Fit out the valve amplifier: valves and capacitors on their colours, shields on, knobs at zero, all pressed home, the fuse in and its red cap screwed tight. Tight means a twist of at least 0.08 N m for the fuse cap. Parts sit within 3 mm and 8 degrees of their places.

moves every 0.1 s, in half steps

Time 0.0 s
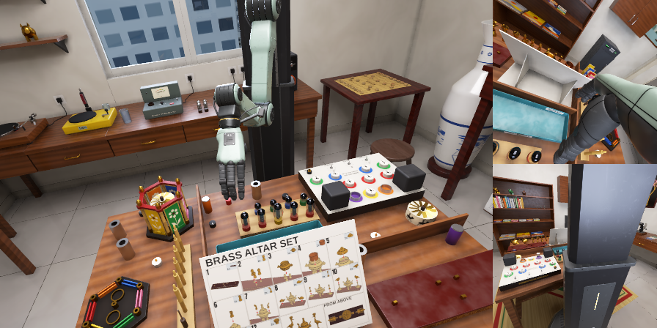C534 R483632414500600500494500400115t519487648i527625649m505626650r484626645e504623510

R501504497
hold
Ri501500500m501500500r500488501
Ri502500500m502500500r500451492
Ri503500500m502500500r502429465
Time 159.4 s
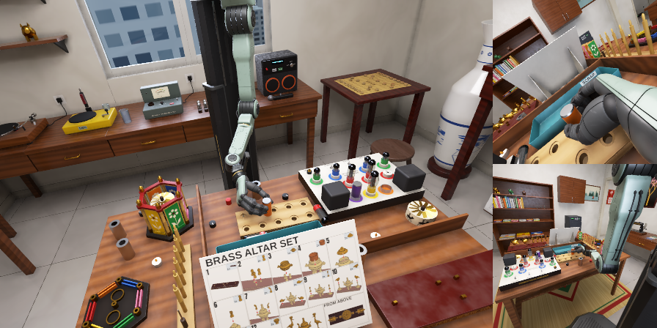C534 R502687442582535455451500413028t519533649i531579650m508580650r487551567e490641571

hold
hold
hold
R501504497
hold
R501504497
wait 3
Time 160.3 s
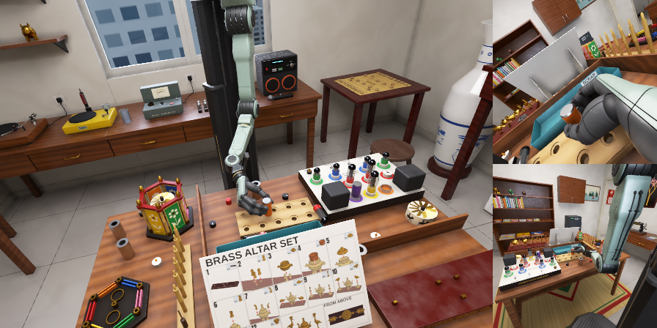C534 R502687442582534454451500413028t519533649i531579650m508580650r487551567e490641571

R501506497
R501514497
R501522497
R501520497
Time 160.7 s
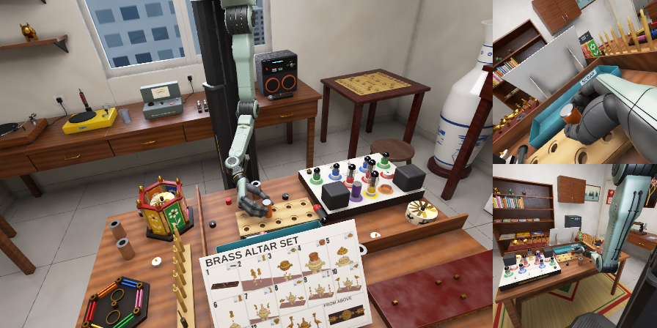C534 R502690442582534454451500413028t519533649i531579650m508580650r487551567e490641570

R502518499
R501514497
R501510497
R499506498
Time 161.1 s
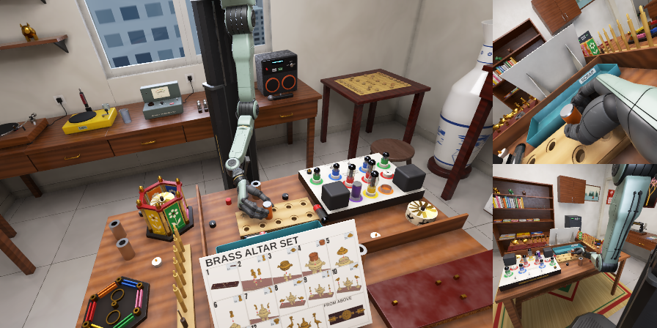C534 R502692442582534454451500413028t519533649i531579650m508580650r487551567e490641569

R499506498
hold
hold
R501508497t501511497i499494498m500494498
Rt499500500i500499500m500499500
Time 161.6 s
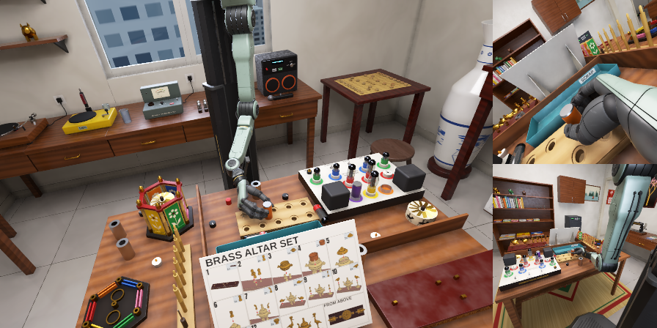C534 R502692442582534454451500413029t520532649i531579650m508580650r487551567e490641568

Rt500499500i500501500m500501500
R502506499
R502504499t500501500i500502500m500501500
R501500497t499500500m500501500
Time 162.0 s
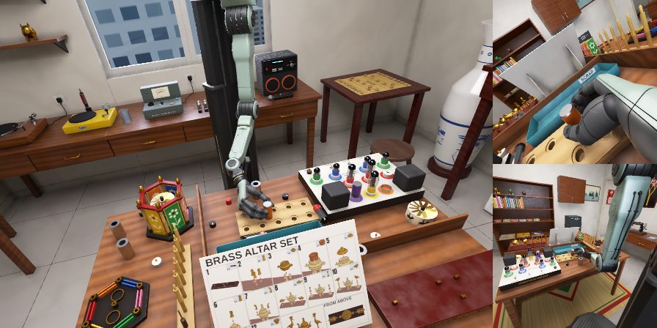C534 R502692442582534454451500413033t520530649i531581650m508582650r487551567e490641568

R499486498t500496500i500505500m500505500r500500501
R499470498t500491499i500508500m500509499r500498506
R501454497503500505500t500491500i500508500m500508500r500499506
R504446498506500511500t500494500r500499506
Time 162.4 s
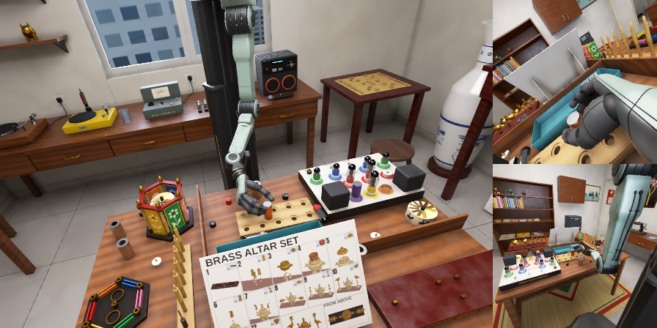C534 R502684442581537454451500413049t519522649i531589650m508590650r487550573e491641572

R504458498507500517500t500498500m500501500r500499506
R504480498511500521500r500499506
R504492495514500527500r500499504
R503496494513502529500
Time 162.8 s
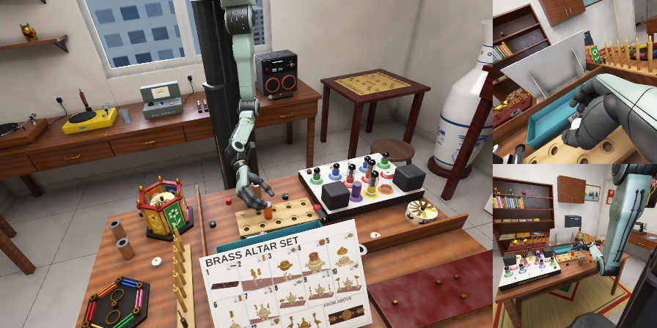C534 R502679442572555458451499413050t519521648i531590650m508591650r487549579e491641575

R504498495514502531500r500500501
R505498497516500530500
R504498495517500532500
R504498495516502535500
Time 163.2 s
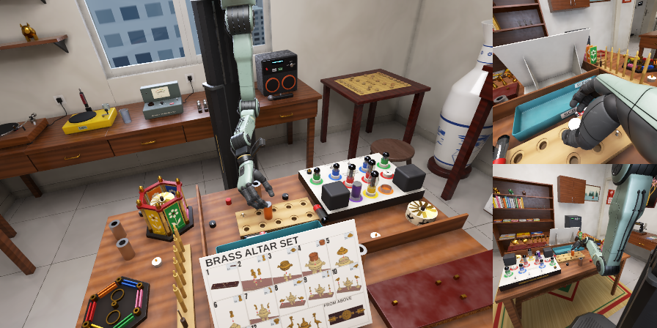C534 R502679442556575465450497413050t519521648i531591650m508591650r487549580e491641574

R504498495516502535500
R506500494518500534500
R506500494518500534500
R506498494516502535500
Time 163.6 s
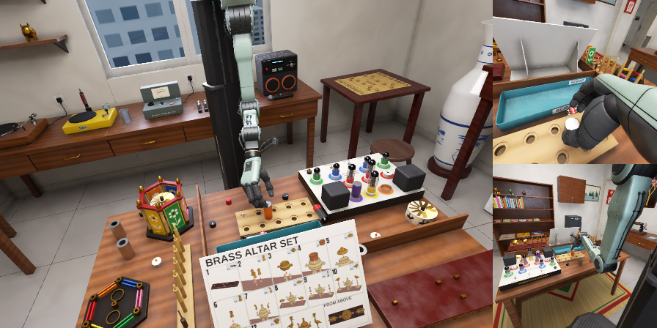C534 R502678442534591475450495414050t519521648i531591650m508591650r487549580e492641569

R506500494518502534500
R508500494517500532500
R506502494515500528500
R504502495510500519500
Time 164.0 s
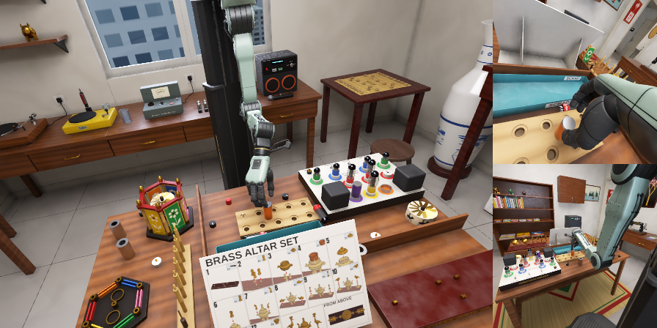C534 R503678441512598485450493413051t519521648i531591650m508591650r487549580e494640561

R503500496506500511500
R502504499503500505500
hold
hold
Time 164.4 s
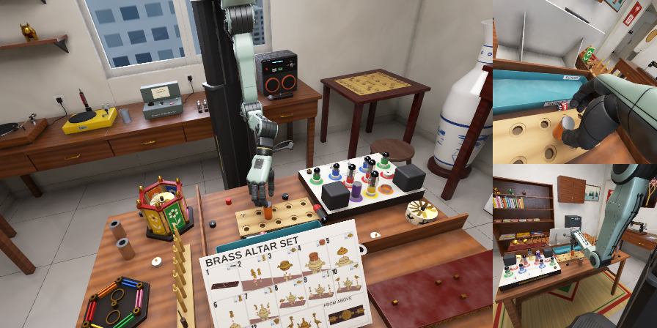C534 R503678441509599487451493413051t519521648i531591650m508591650r487549580e495640559

R499512498t500501500i500499500m500499500
R499524498t500504500i500496500m500496500
R499538498i500498500m500499500
R499544498t501511499i499495499m500495499r500500497
